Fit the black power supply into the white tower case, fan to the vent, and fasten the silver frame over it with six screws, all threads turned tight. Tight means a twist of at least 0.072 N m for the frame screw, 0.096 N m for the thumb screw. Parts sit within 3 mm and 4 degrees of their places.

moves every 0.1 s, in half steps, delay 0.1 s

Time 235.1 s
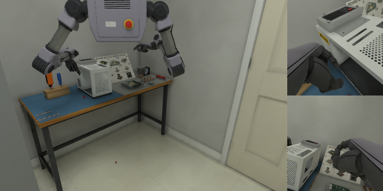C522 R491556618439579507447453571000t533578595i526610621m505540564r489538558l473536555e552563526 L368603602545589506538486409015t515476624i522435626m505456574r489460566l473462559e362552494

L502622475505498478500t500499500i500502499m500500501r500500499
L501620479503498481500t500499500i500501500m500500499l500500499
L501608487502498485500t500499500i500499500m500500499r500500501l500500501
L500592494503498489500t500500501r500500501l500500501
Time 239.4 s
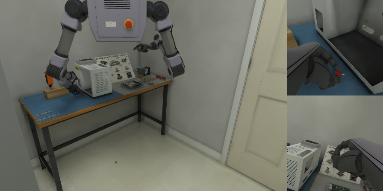C522 R491556618439579507447453571000t533578595i526610621m505540564r489538558l473536555e552563526 L373638597561579510537483409000t514465624i521443625m505456566r488459558l473462553e376561500

L498486499499500504500r500499499l500499499
L494472500497500513500
L487450497493498527500m500499499r500499499l500499499
L481432497490496540500
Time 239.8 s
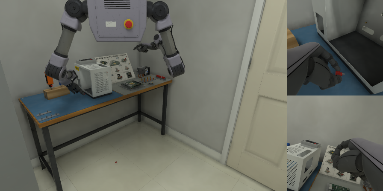C522 R491556618439579507447453570000t533578595i526610621m505540564r489538558l473536555e552563526 L371633597553585508539484409000t515465624i521443625m505456564r488458556l472461552e376560497

L472416495489494551500
L465404495489494559500
L462404496487492561500
L461404494486492564500
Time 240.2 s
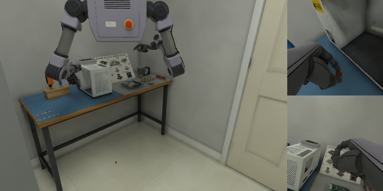C522 R491556618439579507447453571000t533578595i526610621m505540564r489538558l473536555e552563526 L362613595511599501549495413001t515465624i521443625m505455563r488458556l472461551e380561492

L461408494485492562500
L461408494485494562500
L462412496485494562500
L462414496483492562500
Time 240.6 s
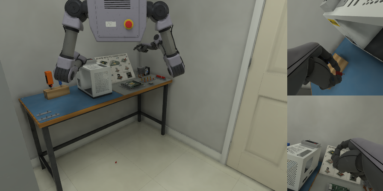C522 R491556618439579507447453571000t533578595i526610621m505540564r489538558l473536555e552563526 L353596594474596492552507415001t515465624i521443625m505455563r488458556l472461551e390565498

L461414494484492564500
L459414494483494562500
L461422494486494557500
L465434495487494551500
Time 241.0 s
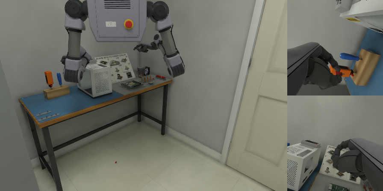C522 R491556618439579507447453571000t533578595i526610621m505540564r489538558l473536555e552563526 L343576592434572479550522416001t515465624i521443625m505455563r488458556l472461551e398568504

L475452498490496540500
L485472500493498529500
L494490500496498516500
L498498499
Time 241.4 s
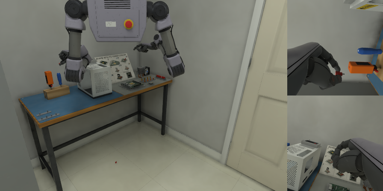C522 R491556618439579507447453571000t533578595i526610621m505540564r489538558l473536555e552563526 L340570591423559475548526416001t515465624i521443625m505455563r488458556l472461551e398568506

hold
hold
B501499499
B506494494
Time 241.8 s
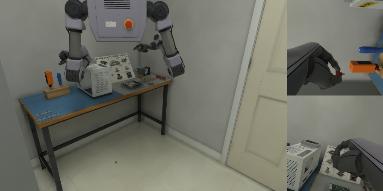C522 R491556618439579507447453571000t533578595i526610621m505540564r489538558l473536555e552563526 L340570591423559475548526416001t515465624i521443625m505455563r488458556l472461551e398568506

B515485485
B525474474
B534464465
B540457458
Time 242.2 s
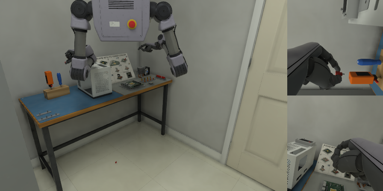C522 R507556625440579511452453574000t533578595i526610621m505540564r489538558l473536555e561563530 L354570609422559480542526413001t515465624i521443625m505455563r488458556l472461551e407568521

B542455456
B541456457
B537461462
B529469469
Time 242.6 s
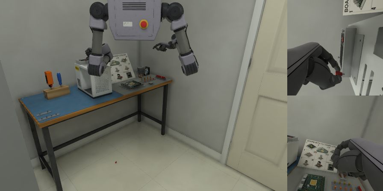C522 R540556639442579519462453580000t533578595i526610621m505540564r489538558l473536555e580563537 L387570643420559490531526408001t515465624i521443625m505455563r488458556l472461551e425568546

B520479479
B509491490
hold
hold
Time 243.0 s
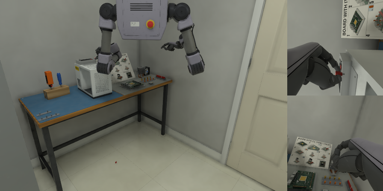C522 R547556641442579520464453581000t533578595i526610621m505540564r489538558l473536555e586563538 L393570649420559492528526408001t515465624i521443625m505455563r488458556l472461551e431568553

hold
hold
hold
hold
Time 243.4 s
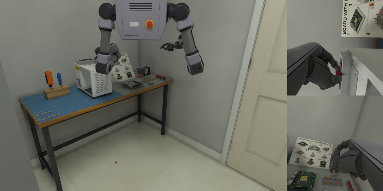C522 R547556641442579520464453581000t533578595i526610621m505540564r489538558l473536555e585563538 L393570649420559492528526408001t515465624i521443625m505455563r488458556l472461551e431568553

hold
hold
L501508498
L503516497
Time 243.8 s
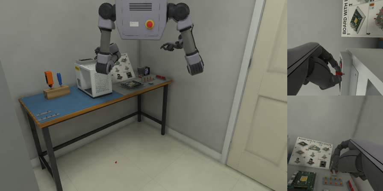C522 R547556641442579521464453581000t533578595i526610621m505540564r489538558l473536555e585563538 L393571649420559492528526408001t515465624i521443625m505455563r488458556l472461551e431568553

L503522497
L502520499
L500514500
L500508500
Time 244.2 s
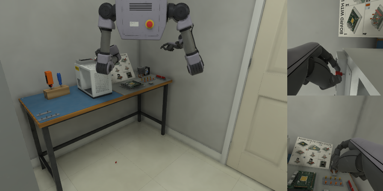C522 R547556641442579521464453581000t533578595i526610621m505540564r489538558l473536555e585563538 L394575648420559492528526408001t515465624i521443625m505455563r488458556l472461551e432568551

hold
L500502500
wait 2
Lt503491497i499507498r500499500l500499499
hold
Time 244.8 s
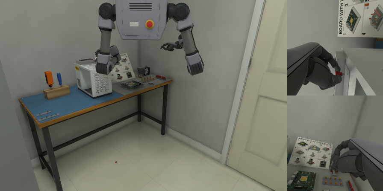C522 R547556641442579521464453581000t533578595i526610621m505540564r489538558l473536555e585563538 L394575648420559492528526408001t515465624i521443625m505455563r488457556l472460551e432568551

hold
L500504500t502494499i499507498l500500501
L500510500i499506498m500500501r500501501
L500510500t501495499m500500502r500501502l500501502
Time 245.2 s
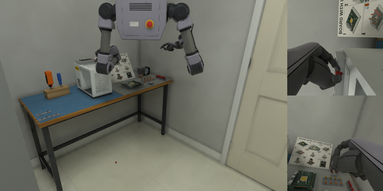C522 R547556641442579521464453581000t533578595i526610621m505540564r489538558l473536555e585563538 L394576648420559492528526408001t516465624i521442626m505455563r488457556l472460551e432568551

L500506500r500501502
L500504500i499505498m500500502r500501502l500501502
L500502500t501495498
Lm500501502
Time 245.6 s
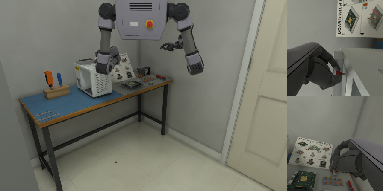C522 R547556641442579521464453581000t533578595i526610621m505540564r489538558l473536555e585563538 L393577648420559492528526408001t516465624i521442625m505455566r488458559l473461553e432568551

Li499504499r500500501l500500501
hold
Lt501496499
hold
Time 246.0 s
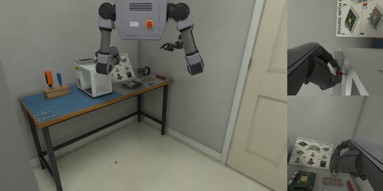C522 R547556641442579521464453581000t533578595i526610621m505540564r489538558l473536555e585563538 L394577648420559492528526408001t516465624i521442626m505456567r488458559l473461554e432568551

L502502499m500500501r500500501
L502504499
hold
hold
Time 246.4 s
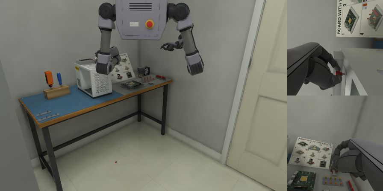C522 R547556641442579521464453581000t533578595i526610621m505540564r489538558l473536555e585563538 L394577648420559492528526408001t516465624i521442626m505456568r488458560l473461554e432568551

L498502501
L500504500
L499504498
hold
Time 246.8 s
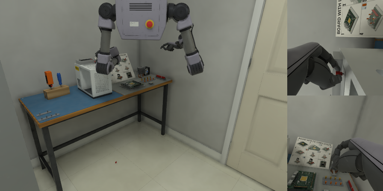C522 R547556641442579521464453581000t533578595i526610621m505540564r489538558l473536555e585563538 L394578648420559492528526408000t516465624i521442626m505456568r488458560l473461554e432568550

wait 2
Lt500498500i500502499
Lt500501500i500501500
Li500499500
Lt500501500
Lt500501500i500499500
Lt500502500i500499500
Lt500505500i500495500
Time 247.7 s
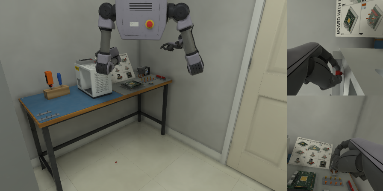C522 R547556641442579521464453581000t533578595i526610621m505540564r489538558l473536555e585563538 L394578648420559492528526408004t516467624i522439626m505456568r488458560l473461554e432568550

Lt500507500i501492499m500500503r500501503l500501502
Li501494499m500500505r500501504l500501504
Li500498500r500501504l500501504
Lm500500503
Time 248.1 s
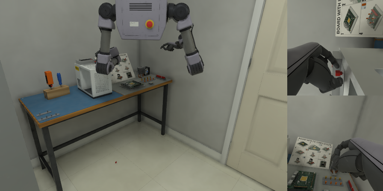C522 R547556641442579521464453581000t533578595i526610621m505540564r489538558l473536555e585563538 L394578648420559492528526408013t516473624i522433625m505457572r489459564l473462558e432568550

Lr500500502
L500494500i500501500m500500501r500500501l500500501
L500482500
L500470492502498499500
L500460475506492498500
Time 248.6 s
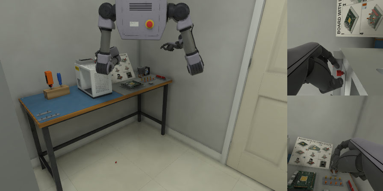C522 R547556641442579521464453581000t533578595i526610621m505540564r489538558l473536555e585563538 L394575648420559492528526408013t516473624i522434626m505457574r489460566l473462559e432568550

L499462457508486500500
L498468447510482499500
L498474436510478499500
L497476426512476499500
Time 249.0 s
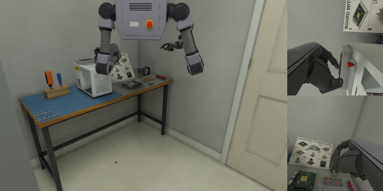C522 R547556641442579520464453581000t533578595i526610621m505540564r489538558l473536555e585563538 L394568639421560488537532413013t516473624i522434626m505457574r489460566l473462559e433567545

L495482412510472499500
L493492403508470498500
L493504394503468497500
L493514388501468498500
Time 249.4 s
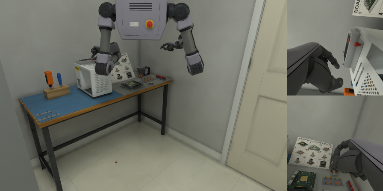C522 R547556641442579520464453581000t533578595i526610621m505540564r489538558l473536555e585563538 L393565620425563478554537424013t516473624i522434626m505457574r489460566l473462559e434565533

L493524388500470500500
L494532392496474501500
L495540394494476500500
L496544398492476500500
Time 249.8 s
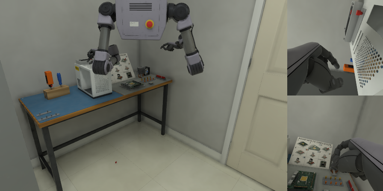C522 R547556641442579520464453581000t533578595i526610621m505540564r489538558l473536555e585563538 L392572594432563461569536437013t516473624i522434626m505457574r489460566l473462559e434558517

L496548398492476500500
L496552400491476498500
L497554404491476498500
L498558405491476498500
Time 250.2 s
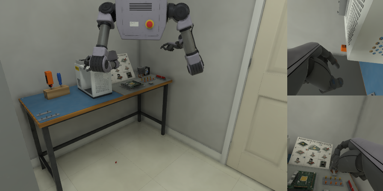C522 R547556641442579520464453581000t533578595i526610621m505540564r489538558l473536555e585563538 L392582573440561447579532448013t516473624i522434626m505457574r489460566l473462559e435550505

L498562405491476498500
L498562405491478496500
L500564407491478496500
L501564409491478496500
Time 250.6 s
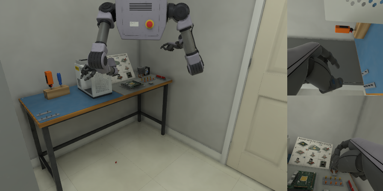C522 R547556641442579520464453581000t533578595i526610621m505540564r489538558l473536555e585563538 L392593555450558436586528458013t516473624i522434626m505457574r489460566l473462559e436544498

L501564411493476498500
L503566408493476498500
L505566410495476497500
L504568408495476497500
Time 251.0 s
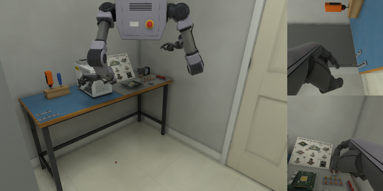C522 R547556641442579520464453581000t533578595i526610621m505540564r489538558l473536555e585563538 L393609533464555425593525473013t516473624i522434626m505457574r489460566l473462559e436542496

L504566408498478499500
L506566407498478499500
L509564409500478500500
L507564409502478501500
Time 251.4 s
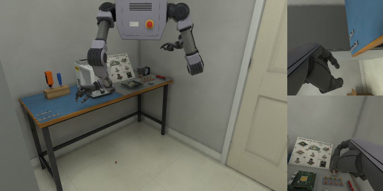C522 R547556641442579520464453581000t533578595i526610621m505540564r489538558l473536555e585563538 L395621516475554419596524486013t516473624i522434626m505457574r489460566l473462559e437541496

L508562407502478501500
L508560407504478501500
L510562406507478502500
L510562404509480504500
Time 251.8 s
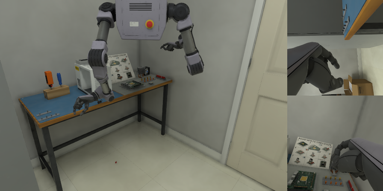C522 R547556641442579520464453581000t533578595i526610621m505540564r489538558l473536555e585563538 L398636493488556418596526504013t516473624i522434626m505457574r489460566l473462559e437543497

L511558410509484504500
L510552414511486503500
L510544429511488503500
L507532448509492502500
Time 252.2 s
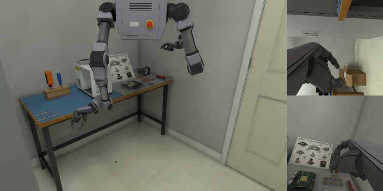C522 R547556641442579520464453581000t533578595i526610621m505540564r489538558l473536555e585563538 L400646477494560420595528515013t516473624i522434626m505457574r489460566l473462559e439546500

L505518472
L503508487504498499500
hold
hold
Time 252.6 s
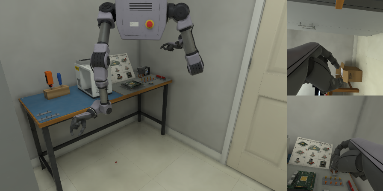C522 R547556641442579521464453581000t533578595i526610621m505540564r489538558l473536555e585563538 L401649472496563423594528518013t516473624i522434626m505457574r489460566l473462559e439546500

hold
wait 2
L498500501
hold
hold
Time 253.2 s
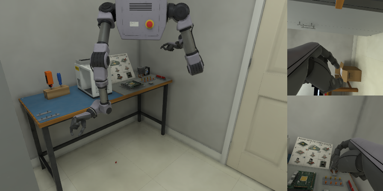C522 R547556641442579521464453581000t533578595i526610621m505540564r489538558l473536555e585563538 L401649472496563423594528518013t516473624i522434626m505457574r489460566l473462559e439546500

hold
B502499496
B507494483
B513487465
B520481448
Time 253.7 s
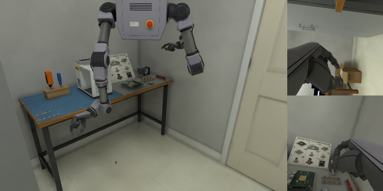C522 R557556640444579524470453583000t533578595i526610621m505540564r489538558l473536555e588563536 L400649482491563423595528512013t516473624i522434626m505457574r489460566l473462559e440546505

B524477437
B526476433
B524477437
B520481447
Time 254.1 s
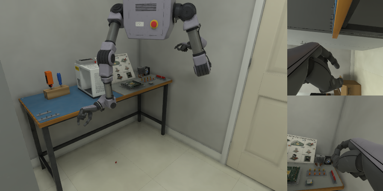C522 R582556638449579533483453587000t533578595i526610621m505540564r489538558l473536555e596563528 L402649507479563426596528497013t516473624i522434626m505457574r489460566l473462559e445546525

L497498497 B515486461
B508493479
hold
hold
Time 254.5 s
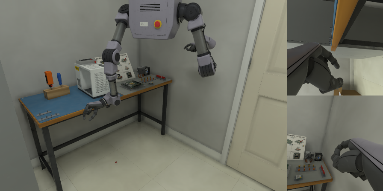C522 R593556634451579537490453588000t533578595i526610621m505540564r489538558l473536555e599563525 L403649517473563427595528489013t516473624i522434626m505457574r489460566l473462559e448546533

hold
hold
hold
hold
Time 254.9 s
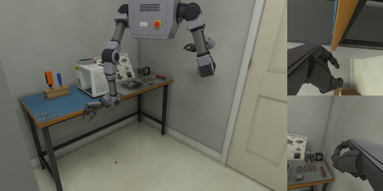C522 R593556634451579537490453588000t533578595i526610621m505540564r489538558l473536555e599563525 L403649517474563427595528490013t516473624i522434626m505457574r489460566l473462559e448546532

hold
R500502500 L500502500
R500508500e500508500 L500508500e500508500
R500514500e500516500 L500514500e500514500
R500522500e502522499 L501522502e499522498
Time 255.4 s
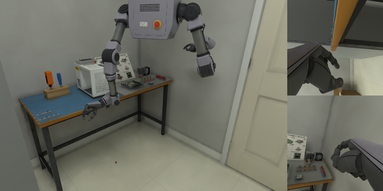C522 R593557634451579537490453588000t533578595i526610621m505540564r489538558l473536555e599565525 L403650517474563427595528489013t516473624i522434626m505457574r489460566l473462559e448548533

R500526500e502528499 L500526500e499528498
R500534500e500536500 L500534500e499534498
R500540500e500542500 L500540500e500540500
R500546500e498544501 L500546500e501546504
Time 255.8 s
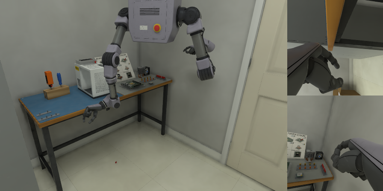C522 R593564634451579537490453588000t533578595i526610621m505540564r489538558l473536555e599572525 L403657517473563427595528489013t516473624i522434626m505457574r489460566l473462559e448555533

R500552500e495544497 L500552500e504552507
R500552500e495544497 L500554500e505552509
R500550500e498544499 L500550500e502550506
R500544500e500544500 L500542500e500542500
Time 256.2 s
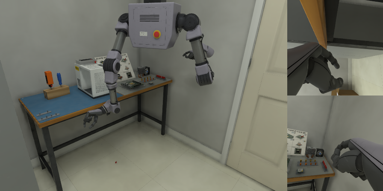C522 R593574634451579537490453588000t533578595i526610621m505540564r489538558l473536555e598581524 L403667517473563427595528489013t516473624i522434626m505457574r489460566l473462559e449565534

R500542500e500544500 L500542500e499542498
R500542500e500544500 L500542500e499542498
R500542500e500544500 L500544500e500544500
R500544500e500544500 L500544500e500544500
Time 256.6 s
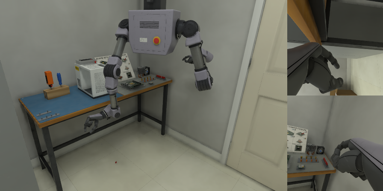C522 R593584634451579537490453588000t533578595i526610621m505540564r489538558l473536555e598590524 L403677517473563427595528489013t516473624i522434626m505457574r489460566l473462559e449574534

R500542500e500542500 L500542500e499542498
R500544500e500542500 L500542500e500542500
R500542500e500542500 L500542500e500542500
R500540500e500542500 L500542500e499542498
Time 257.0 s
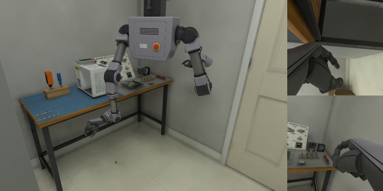C522 R593594634451579537490453588000t533578595i526610621m505540564r489538558l473536555e598599524 L403686517473563427595528489013t516473624i522434626m505457574r489460566l473462559e449583534

R500538500e502542501 L500540500e499540498
R500542500e502544501 L500542500e499542498
R500544500e500544500 L500544500e500544500
R500544500e500544500 L500544500e500544500
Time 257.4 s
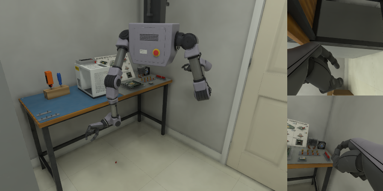C522 R593602634451579537490453588000t533578595i526610621m505540564r489538558l473536555e598608525 L403695517473563427595528489013t516473624i522434626m505457574r489460566l473462559e449592534

R500544500e500544500 L500544500e499544498
R500544500e500544500 L500544500e500544500
R500544500e500544500 L500544500e500544500
R500542500e500542500 L500542500e499542498
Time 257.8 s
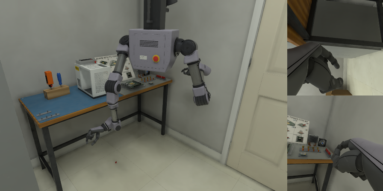C522 R593611634451579537490453588000t533578595i526610621m505540564r489538558l473536555e598617524 L403704517473563427595528489013t516473624i522434626m505457574r489460566l473462559e449601534

R500544500e500544500 L500544500e500544500
R500544500e500544500 L500544500e500544500
R500544500e500544500 L500544500e500544500
R500546500e500544500 L500546500e501544502
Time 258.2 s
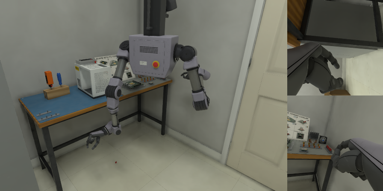C522 R593620634451579537490453588000t533578595i526610621m505540564r489538558l473536555e598626524 L403714517473563427595528489013t516473624i522434626m505457574r489460566l473462559e449611534

R500542500e500544500 L500542500e500542500
R500544500e500544500 L500544500e500544500
R500542500e500542500 L499542498e499542498
R500544500e500544500 L500544500e500544500
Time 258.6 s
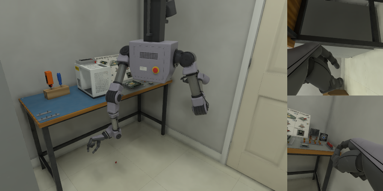C522 R593628634451579537490453588000t533578595i526610621m505540564r489538558l473536555e598635524 L403721517473563427595528489013t516473624i522434626m505457574r489460566l473462559e449619534

R500546500e500544500 L500544500e500544500
R500542500e500542500 L500542500e500542500
R500538500e502542499 L500540500e499540498
R500542500e500544500 L500544500e500544500
